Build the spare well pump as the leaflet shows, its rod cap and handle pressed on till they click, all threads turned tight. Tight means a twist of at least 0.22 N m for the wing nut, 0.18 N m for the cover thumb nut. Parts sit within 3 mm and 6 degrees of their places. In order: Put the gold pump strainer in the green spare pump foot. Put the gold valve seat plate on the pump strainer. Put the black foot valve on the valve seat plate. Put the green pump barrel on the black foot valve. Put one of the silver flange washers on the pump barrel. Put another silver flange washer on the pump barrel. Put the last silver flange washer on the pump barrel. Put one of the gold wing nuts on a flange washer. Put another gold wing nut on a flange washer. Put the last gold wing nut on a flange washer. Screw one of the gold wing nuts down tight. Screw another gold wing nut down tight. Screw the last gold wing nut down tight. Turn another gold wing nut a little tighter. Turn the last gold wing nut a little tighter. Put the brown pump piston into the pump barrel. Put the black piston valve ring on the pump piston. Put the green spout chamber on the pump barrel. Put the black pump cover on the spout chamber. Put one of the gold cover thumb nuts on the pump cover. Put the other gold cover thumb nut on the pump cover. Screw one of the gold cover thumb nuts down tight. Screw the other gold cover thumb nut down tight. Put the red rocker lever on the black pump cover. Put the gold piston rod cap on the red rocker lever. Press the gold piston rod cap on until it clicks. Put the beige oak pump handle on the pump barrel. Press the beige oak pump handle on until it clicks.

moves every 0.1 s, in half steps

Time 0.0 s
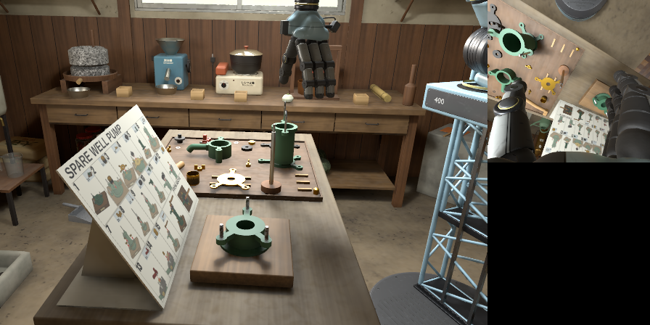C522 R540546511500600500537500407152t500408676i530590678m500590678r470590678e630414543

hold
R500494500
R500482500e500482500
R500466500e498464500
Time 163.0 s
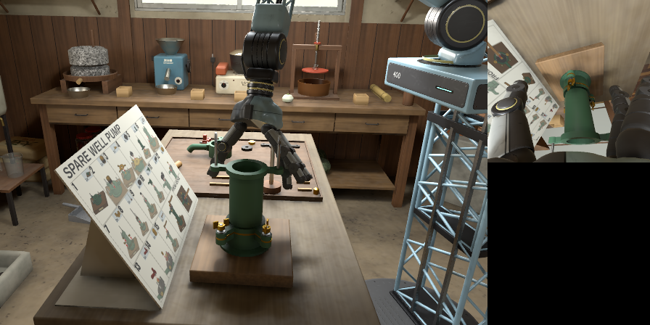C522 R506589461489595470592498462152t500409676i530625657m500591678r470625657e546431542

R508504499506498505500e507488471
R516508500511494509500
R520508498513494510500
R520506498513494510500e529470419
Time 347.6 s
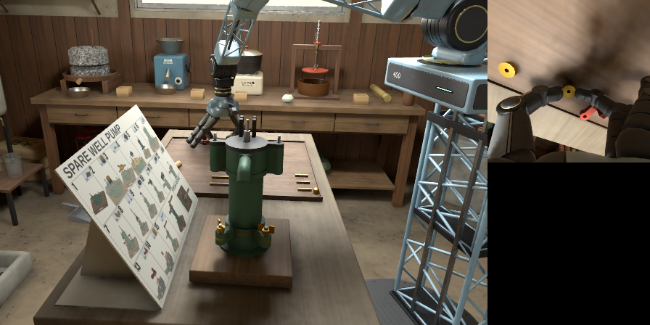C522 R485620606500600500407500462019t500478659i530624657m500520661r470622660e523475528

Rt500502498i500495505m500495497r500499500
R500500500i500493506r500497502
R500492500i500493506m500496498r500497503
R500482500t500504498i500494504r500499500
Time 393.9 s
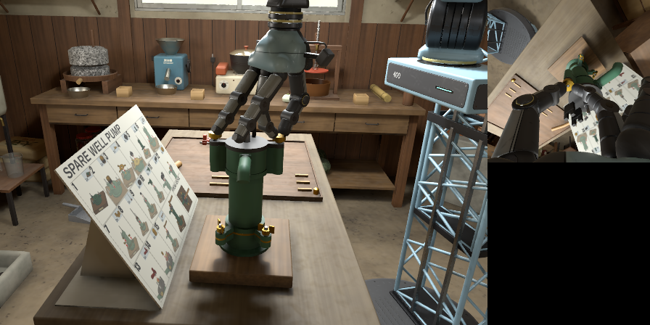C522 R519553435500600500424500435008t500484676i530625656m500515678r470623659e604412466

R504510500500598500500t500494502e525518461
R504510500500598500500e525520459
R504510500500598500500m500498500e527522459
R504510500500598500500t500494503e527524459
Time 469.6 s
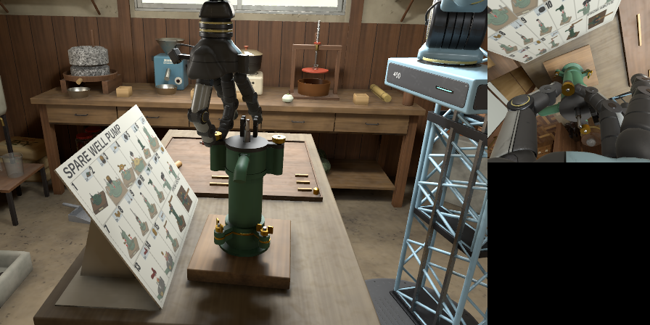C522 R489557438499600500550500586018t500477676i530613666m500518677r470613666e596443439

Rt500515494i500492505m500480492r500492505
R500500502500504500500t500517493i500492505m500476490r500492505
R500500502500524500500i500492505r500492505
R500500502500542500500i500492504r500492505
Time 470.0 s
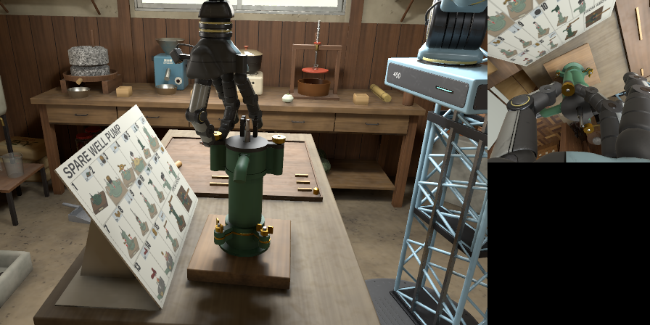C522 R489557438500600500560500580019t500476676i530603673m500518677r470604672e596444438

R502500502500532500500r500494503
Ri500496502m500477490r500495503
Rt500519493i500495502
Rr500493504
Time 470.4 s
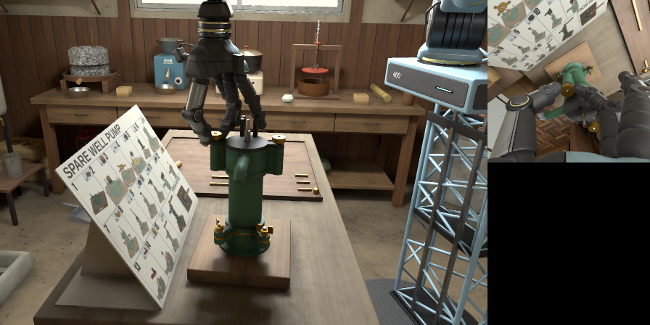C522 R489557439500600500566500575019t500475676i530597675m500517677r470607671e596445438

Rt500515495i500498501m500483493r500495503
Rt500505498i500502499m500494498r500498501
Rt500499500i500503499m500501500r500501500
Rr500499500
Rr500498501
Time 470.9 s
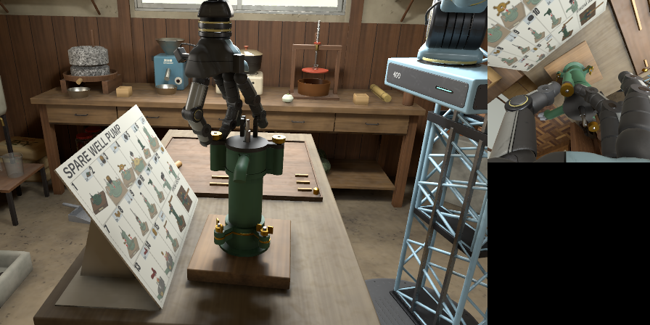C522 R489557439500600500566500575023t500473676i530598675m500519677r470609669e596445437

Rt500500499m500501500r500499501
Rt500498500m500503500r500498501
Rt500497500
Rr500498501
R500500498r500496502
R500498498t500501500r500496503
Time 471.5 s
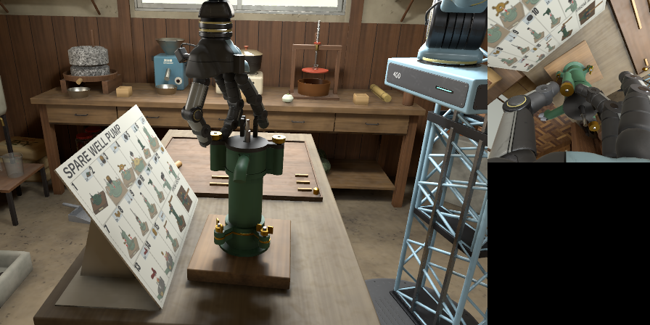C522 R489557439500600500567500574029t500470676i530598675m500522677r470609669e596445437

R500492498t500502500r500495503
R500482498r500495503
R500472500r500495503
R500470500
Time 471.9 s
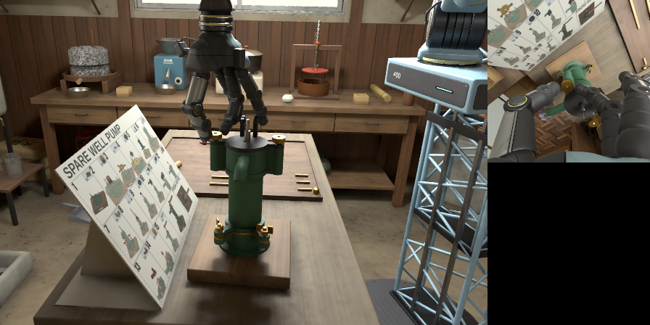C522 R489555438500600500567500574027t500471676i530598675m500522677r470605671e597443438

R500480500i500509495m500502500r500507496
Ri500516490m500503501r500514490
Ri500516490r500514490
Ri500516489m500502501r500512490
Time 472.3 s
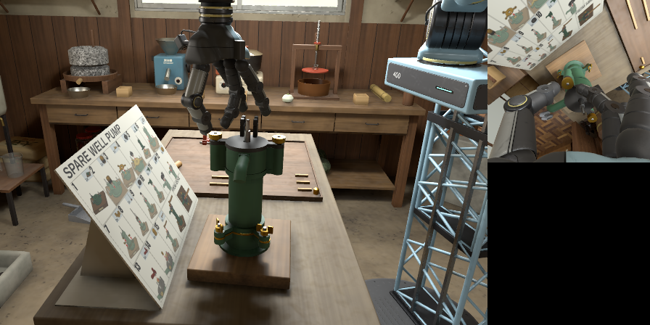C522 R489551438500600500567500574029t500472676i530612667m500524678r470615664e598442439

R499498506t500502500i500513490m500499500r500509492
R497490526t500503499i500507494m500496499r500505496
R492482551500498500500t500506498i500500499m500490497r500498502e492484515
R488494583500496500500t500501500i500503498m500498500r500501499e481484522
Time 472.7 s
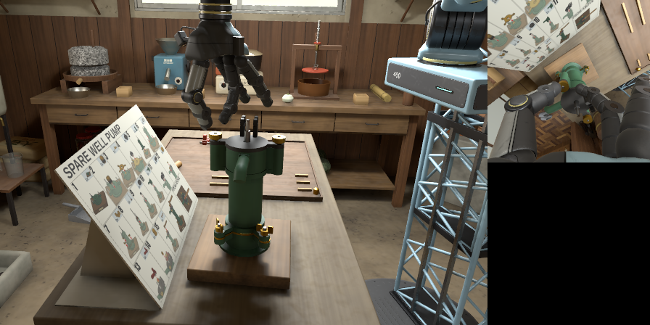C522 R488549444500600500567500574023t500474675i530620661m500520677r470623658e597440440

R486516607500494500500i500503497m500503501e469486529
R484532617500492500500t500499501i500504497e458490531
R484536621500490500500i500505496e450494534
R484538623500490500500e445496538
